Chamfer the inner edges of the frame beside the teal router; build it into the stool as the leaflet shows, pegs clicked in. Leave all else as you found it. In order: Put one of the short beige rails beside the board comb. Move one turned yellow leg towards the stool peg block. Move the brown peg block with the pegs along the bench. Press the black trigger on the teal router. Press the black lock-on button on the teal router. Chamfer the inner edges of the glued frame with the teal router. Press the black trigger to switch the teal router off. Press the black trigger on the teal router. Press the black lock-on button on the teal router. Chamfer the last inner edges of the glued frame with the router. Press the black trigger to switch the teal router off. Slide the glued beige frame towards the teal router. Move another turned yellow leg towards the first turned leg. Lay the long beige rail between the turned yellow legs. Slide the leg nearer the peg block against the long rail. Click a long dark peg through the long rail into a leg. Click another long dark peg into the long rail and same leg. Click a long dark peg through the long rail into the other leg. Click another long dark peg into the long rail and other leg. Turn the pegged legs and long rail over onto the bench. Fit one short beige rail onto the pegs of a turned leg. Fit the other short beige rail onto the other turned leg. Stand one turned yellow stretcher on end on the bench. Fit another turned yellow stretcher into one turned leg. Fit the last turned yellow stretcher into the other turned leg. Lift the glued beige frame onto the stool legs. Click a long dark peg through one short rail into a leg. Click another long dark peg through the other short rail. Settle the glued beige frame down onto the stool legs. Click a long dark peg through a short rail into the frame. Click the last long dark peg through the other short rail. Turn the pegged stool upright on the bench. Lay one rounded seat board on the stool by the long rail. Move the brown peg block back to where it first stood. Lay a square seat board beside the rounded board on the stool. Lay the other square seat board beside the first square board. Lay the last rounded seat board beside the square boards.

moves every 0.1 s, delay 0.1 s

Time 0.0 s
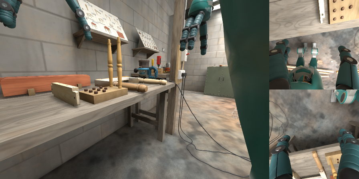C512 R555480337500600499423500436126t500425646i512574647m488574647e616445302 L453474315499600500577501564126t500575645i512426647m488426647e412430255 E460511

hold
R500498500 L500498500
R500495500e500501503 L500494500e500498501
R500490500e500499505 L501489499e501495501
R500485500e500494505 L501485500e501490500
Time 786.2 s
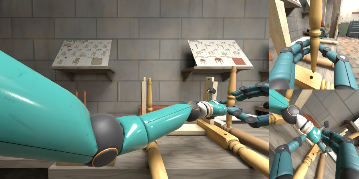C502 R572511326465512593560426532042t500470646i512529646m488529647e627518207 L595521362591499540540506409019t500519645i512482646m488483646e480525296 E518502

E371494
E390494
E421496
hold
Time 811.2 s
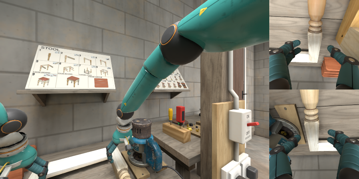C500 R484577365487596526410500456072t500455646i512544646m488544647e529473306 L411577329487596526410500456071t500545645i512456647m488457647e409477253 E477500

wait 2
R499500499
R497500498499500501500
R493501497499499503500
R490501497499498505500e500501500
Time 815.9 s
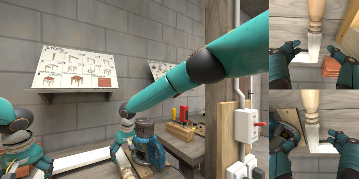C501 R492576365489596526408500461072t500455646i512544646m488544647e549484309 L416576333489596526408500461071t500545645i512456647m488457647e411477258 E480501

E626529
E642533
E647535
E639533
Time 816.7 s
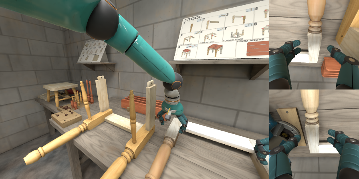C515 R618570303517596523420500560072t500455646i512544646m488544647e597478225 L553570353517596523420500560071t500545645i512456647m488457647e485471320 E540515

hold
hold
hold
hold
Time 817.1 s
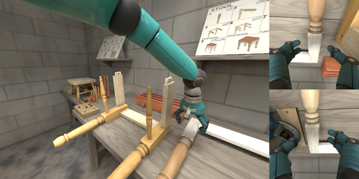C516 R625570291520596521427500568072t500455646i512544646m488544647e596478216 L565570347519596521427500568071t500545645i512456647m488457647e494470322 E546516

hold
R503508502501500501500 L501508502
R506516504 L502517504
R507522505502500501500 L502524504500499500500
R508522505503501501500 L503523505
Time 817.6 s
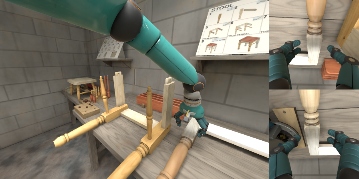C516 R627575292519596522427498568072t500455646i512544646m488544647e595482217 L566575348519596521427500568071t500545645i512456647m488457647e495474321 E546516

R505520503 L502521503
R502516502 L501518501
R501514501 L501515500
R500515500 L500514500
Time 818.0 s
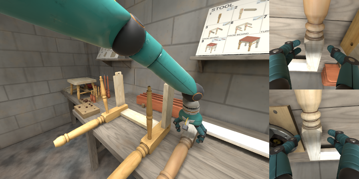C516 R629583293518595524428496569072t500455646i512544646m488544647e591491219 L566583349519596521426500568071t500545645i512456647m488457647e497484318 E546516

R499513500 L500512500
R500508501 L500509500
R500504500500499500500 L500505500
R500502500
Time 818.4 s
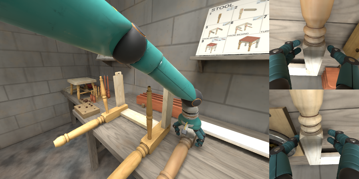C516 R629588293518595524428496569072t500455646i512544646m488544647e587497221 L566588349519596521426500568071t500545645i512456647m488457647e497489316 E546516

R500500500
hold
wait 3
Rt500505500i500495500m500495500 Lt500495500i500505500m500505500
hold
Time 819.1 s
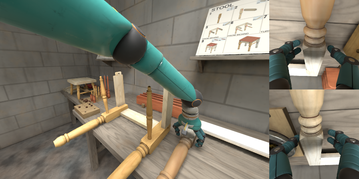C516 R629588293518595524427496569072t500455646i512544646m488544647e587497221 L566588349519596521426500568071t500545645i512456647m488457647e498489316 E546516

Ri500495500m500495500 Lt500495500i500505500m500505500
Rt500505500i500495500m500495500 Lt500495500i500505500m500505500
Rt500505500i500495500m500495500 Lt500495500i500505500m500505500
Rt500500499i500495500m500495500 Lt500495500i500505500m500505500
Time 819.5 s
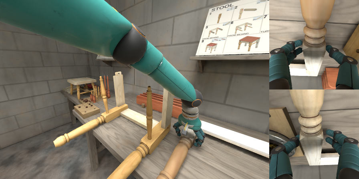C516 R629588293518595524427496569061t500460646i512538646m488538647e587497221 L566588349519596521426500568060t500539645i512462647m488462647e498489316 E546516

Ri500495500m500495500 Lt500495500i500505500m500505500
Rt500499500i500495500m500495500 Lt500495500i500505500m500505500
Ri500495500m500495500 Lt500495500i500505500m500505500
Ri500495500m500495500 Lt500495499i500504499m500504499
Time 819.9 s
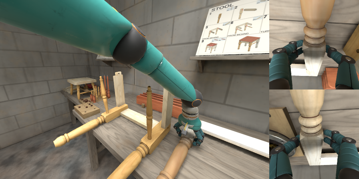C516 R629588293518595524427496569056t500460645i512533647m488533647e587497221 L566588349519596521426500568050t500534645i512467647m488467647e498489316 E546516

Ri500495500m500495500 Lt500483496i500513497m500513497
Ri500495500m500495500 Lt500472490i500522494m500522494
Ri500495500m500495500 Lt500469488i500524493m500525493
Rt500501500i500499500m500499500 Lt500469488i500526492m500526492
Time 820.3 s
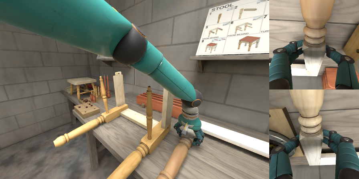C516 R629588293518595524427496569050t500460646i512527647m488527647e587497221 L566588349519596521426500568046t500531645i512468646m488468647e498489316 E546516

Rt500514498i500492498m500492498
Rt500526494i500483495m500483495
Rt500534489i500477491m500477491
Rt500532490i500476491m500476491
Rt500533489i500475491m500474491
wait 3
R500493500 L500493500
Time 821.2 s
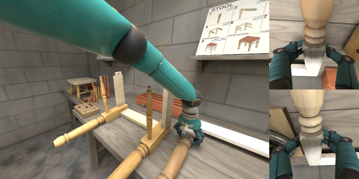C516 R629588293518595524427496569046t500463645i512526646m488526646e587497221 L566588349519596521426500568045t500531645i512468646m488468646e497489316 E546516

R500486500 L500486500e500485504
R501478500 L501478500e499478505
R499473498 L499473499e497476506
R498471497 L497471498e495474508
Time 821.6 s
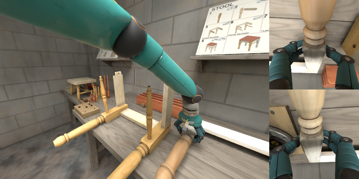C516 R629583293518595524427496569046t500463645i512526646m488526647e591492219 L566583349520596521426500568045t500531645i512468646m488468646e497484318 E546516

R497469496500501499500 L496468497e493471509
R494466492e514465489 L492466494e491466509
R492459490e514459486 L490459492e488460509
R490456488e512460485 L488456490e486460507
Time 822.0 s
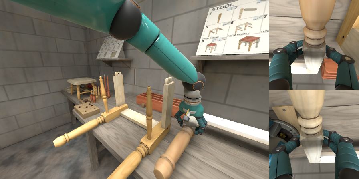C516 R627569292518595524427496569046t500463645i512526646m488526647e597479214 L565570347519596521426500568045t500531645i512468646m488468646e494471321 E546516

R489458487499501500500e509463484 L487458489e485462506
R491457489e506465485 L488457491e484465504
R491457489e504467485 L489457492e483467503
R492456490500501499500e503468484 L490456493500500500500e483468501
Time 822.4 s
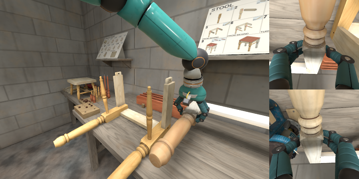C516 R622551287518595524427496569046t500463645i512526646m488526647e601462207 L560552343520596521427500568045t500531645i512468646m488468646e487454324 E546516

R492456490501502498500e501470484 L490456494501501500500e483470499
R492455490501502498500e500470484 L491454495502501499500e482471498
R493454491501502498500e498471484 L492452496502501499500e481472497
R492456490501502499500e497474485 L492455495501501500500e482475497
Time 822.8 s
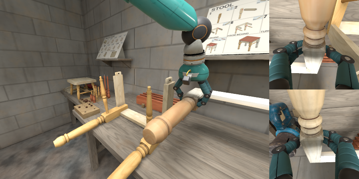C516 R618531284519595525428496569046t500463645i512526646m488526647e602448199 L557532340521595522427500569045t500531645i512468646m488468646e479440324 E546516

R493454491501502498500e496474484 L492453496501501499500e481476495
R493455491501503498500e495476486 L492453496502501499500e481477495
R493457492e495478487 L492455496502501499500e483480494
R494464492500502499500e495483489 L493463496e487485496
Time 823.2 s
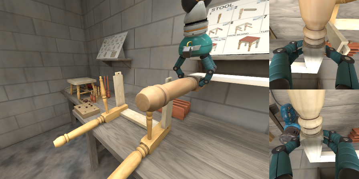C516 R613512280521594527429495571046t500463645i512526646m488526647e600437192 L554512338523595523429500570045t500531645i512468646m488468647e471430322 E546516

R497471494501502498500e496487491 L495471498501501499500e489489496
R499484497e497492496 L497484500
L498494501
hold
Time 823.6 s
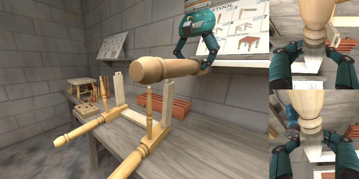C516 R611500278522593528430495571046t500463645i512526646m488526647e599432188 L552501336524594524430500571045t500531645i512468646m488468647e466425320 E546516

hold
hold
B499502500
B499505500
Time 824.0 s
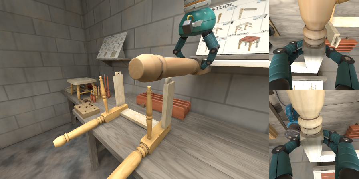C516 R611500278522594528430495571046t500463645i512526646m488526647e599431188 L552500336524594524430500571045t500531645i512468646m488468647e466424320 E546516

B498508501
R501498500 L498499502 B497511501
B495514501
B495517501
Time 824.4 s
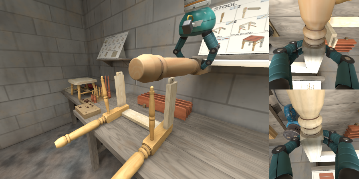C516 R611500278522594528430495571046t500463645i512526646m488526647e599431188 L552500336524594524430500571045t500531645i512468646m488468647e466424320 E546516

B494520501
B493523501
B492526502
B492528502
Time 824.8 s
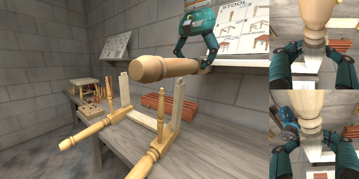C516 R611500278522594528430495571046t500463645i512526646m488526647e599431188 L552500336524594524430500571045t500531645i512468646m488468647e466424320 E546516

B492530502
B491531502
B490533502
B489535502
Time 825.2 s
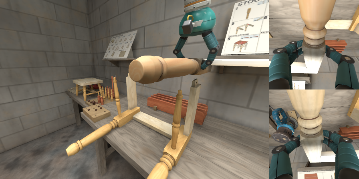C516 R611500278522594528430495571046t500463645i512526646m488526647e599431188 L552500336524594524430500571045t500531645i512468646m488468647e466424320 E546516

B489536502
Rt500532490i500475492m500473490 B489537502
B489538502
B489539502
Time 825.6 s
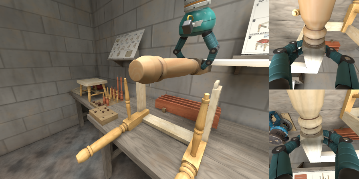C516 R611500278522594528430495571046t500463645i512526646m488526647e599431188 L552500336524594524430500571045t500531645i512468646m488468647e466424320 E546516

B489538502
B489538503
B489537503
B489537502
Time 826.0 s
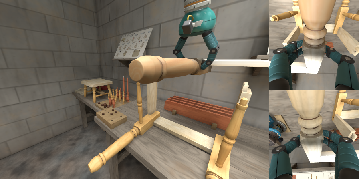C516 R611500278522594528430495571046t500463645i512526646m488526647e599431188 L552500336524594524430500571045t500531645i512468646m488468647e466424320 E546516

B489536502
B489535502
B490533502
B491532502
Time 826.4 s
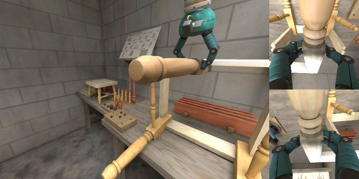C516 R611500278522594528430495571046t500463645i512526646m488526647e599431188 L552500336524594524430500571045t500531645i512468646m488468647e466424320 E546516

B492530502
B492527502
B492525502
B493522501
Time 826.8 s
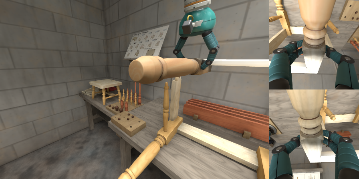C516 R611500278522594528430495571046t500463645i512526646m488526647e599431188 L552501336524594524430500571045t500531645i512468646m488468647e466424320 E546516

B494519501
B495517501
B496514501
B497511500
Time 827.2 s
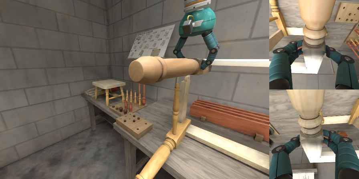C516 R611500278522594528430495571046t500463645i512526646m488526647e599431188 L552500336524594524430500571045t500531645i512468646m488468647e466424320 E546516

B498507500
B499504500
hold
hold
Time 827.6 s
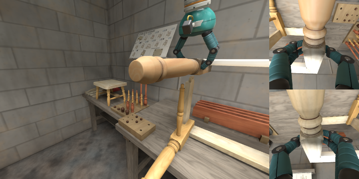C516 R611500278522594528430495571046t500463645i512526646m488526647e599431188 L552500336524594524430500571045t500531645i512468646m488468647e466424320 E546516

hold
hold
hold
R499498499500500500500 L499498499 E495500
E475497
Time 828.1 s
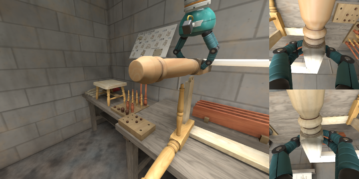C516 R611500278522594528430495571046t500463645i512526646m488526647e599431188 L552500336524594524430500571045t500531645i512468646m488468647e466424320 E546516

E444493
E410489
E384486
R500498500 E371484
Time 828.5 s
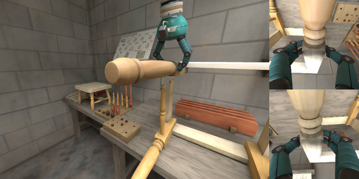C515 R598501298515594532417495556046t500463645i512526646m488526647e604432208 L529501344518594528417500556045t500531645i512468646m488468647e448425311 E535515

E374485
E392487
E423491
hold
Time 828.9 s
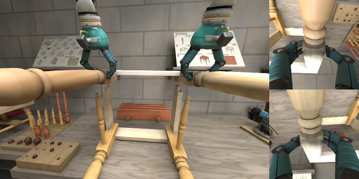C511 R547502338497594535400495505046t500463645i512526646m488526647e599434263 L464503341501594534400500505045t500531645i512468646m488468647e411427271 E503511

hold
hold
hold
hold
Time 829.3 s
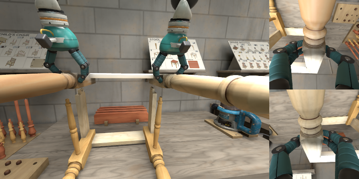C510 R530503343492594534401495490046t500463645i512526646m488526647e592434277 L447503334496594533400500490045t500531645i512468646m488468647e406427258 E495510

hold
Rm500473489
R500500499502501500500 L499499499501500500500
R498503497504501500500 L497502497504500501500
R496506495507500500500 L495506494507500501500
R495509493509500501500 L494508492508500501500
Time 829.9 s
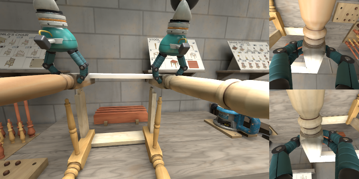C510 R529504343491593536401495490046t500463645i512526646m488526647e592434277 L447504334496593536400499490045t500531645i512468646m488468647e405427257 E495510

R495511492510501501500 L493509491509500502500
R495512491510501501500 L493510491510500502500
R495511492509500501500 L494510491509500502500
R496508494507500501500 L495507492507500501500
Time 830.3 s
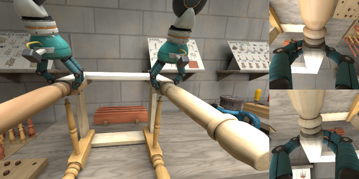C510 R527509340490587548401494490046t500463645i512526646m488526647e594434276 L444509331494588548401499490045t500531645i512468646m488468647e401426253 E495510

R498504496505500501500e499499500 L496504495505500501500
R499501497e499498499 Le501498499
Re499499500
R501497500
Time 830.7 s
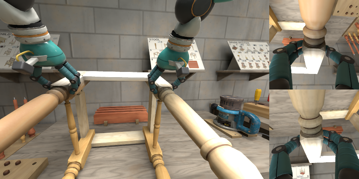C510 R525513338488583554401494489046t500463645i512526646m488526647e594435277 L443512329493584554401498490045t500531645i512468646m488468647e399427252 E495510

L500500498
hold
hold
hold
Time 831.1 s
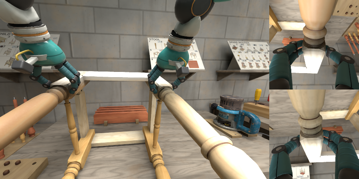C510 R525512338488583554401494489046t500463645i512526646m488526647e594434277 L443511329493584554401498490045t500531645i512468646m488468647e399426252 E495510

R501498500 L500498499500499500500
hold
R501498500500500500500 L500498499
R501499500 L500498499500500500500
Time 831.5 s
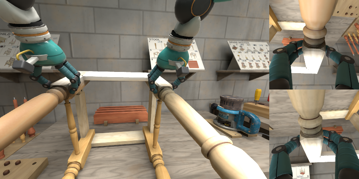C510 R525512338488583554401494489046t500463645i512526646m488526647e594434277 L443511329493584553401498489045t500531645i512468646m488468647e399426252 E495510

R501499500 L500499499
R501501500 L500501499
R501502500 L500502499
R500502500 L499502500
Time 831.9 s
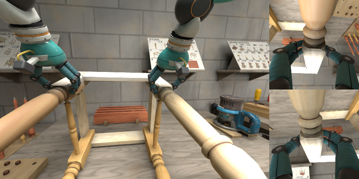C510 R525513339488584554401493488046t500463645i512526646m488526647e594435277 L443512329493584553401498489045t500531645i512468646m488468647e399427253 E495510

R500502500500500500500 L499502500
R500502499 L500501499
R501501499 L500500499
hold
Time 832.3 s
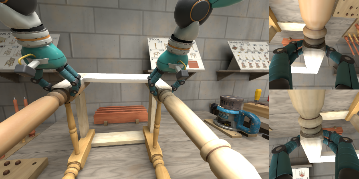C510 R525514339488584553401493488046t500463645i512526646m488526647e594436278 L443513329493585553401498489045t500531645i512468646m488468647e400427253 E495510

hold
hold
hold
hold
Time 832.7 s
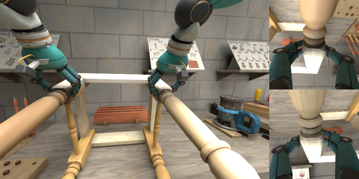C510 R525515339488584553401493488046t500463645i512526646m488526647e594436278 L443514329493585553401498489045t500531645i512468646m488468647e400427254 E495510

R498499501 L497499500
R495499502 L494499501
R493499503 L492499502
R494499502 L493499502500500501500
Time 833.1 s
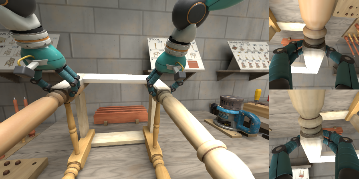C510 R524515340488584553401493488046t500463645i512526646m488526647e593436278 L442514330493584553401498489045t500531645i512468646m488468647e399428253 E495510

R497499501 L496499501
R500498500 L499498500500500500500
hold
hold
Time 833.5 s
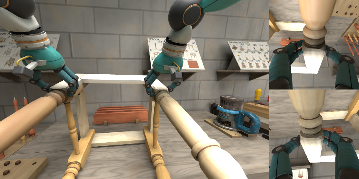C510 R522515340488584553401493488046t500463645i512526646m488526647e591437279 L440514330493585552401498489045t500531645i512468646m488468647e398428253 E495510

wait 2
Lt500470489i500525493m500527491
L500497498
R501497499
R501497498
Rm500472488 L500498498
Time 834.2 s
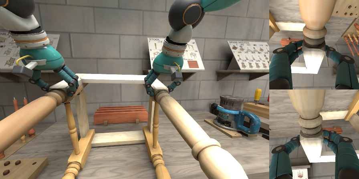C510 R522515340488584553401493488046t500463645i512526646m488526647e591437279 L440514330493585552401498489045t500531645i512468646m488468647e398428253 E495510

R500498499501501499500 L500501498501500499500
R500498499501501498500 L499503499
L499504500500500498500e500500500
R500498499501500498500 L499502500
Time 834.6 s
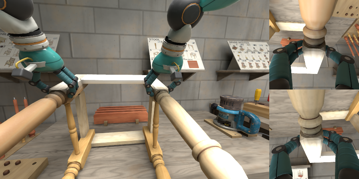C510 R522515340489584553401495488046t500463645i512526646m488526647e591436279 L440515330494585553401499489045t500531645i512468646m488468646e398429253 E495510

hold
hold
R501498499500501500500 L500498499
hold
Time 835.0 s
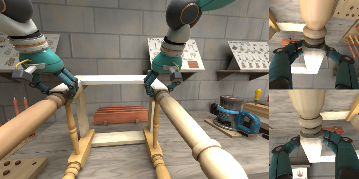C510 R522515340490584553401496488046t500463645i512526646m488526647e590436280 L440516330495585552401500489045t500531645i512468646m488468646e398429253 E495510

hold
hold
hold
hold
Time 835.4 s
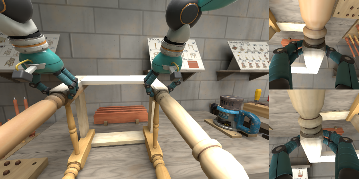C510 R522515340491584553401496489046t500463645i512526646m488526647e590436280 L440516330495585552401500489045t500531645i512468646m488468646e398429253 E495510

R501498502501500500500 L500497500
R502497504 L501497502501499500500
R502497505 L501497503
R502498505501499500500 L501497502
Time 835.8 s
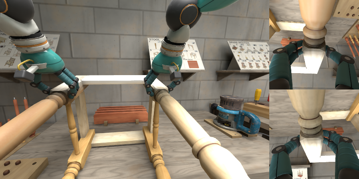C510 R522515341490584553401496488046t500463645i512526646m488526647e590436280 L440516331495585553401501489045t500531645i512468646m488468646e398429254 E495510

hold
hold
hold
hold
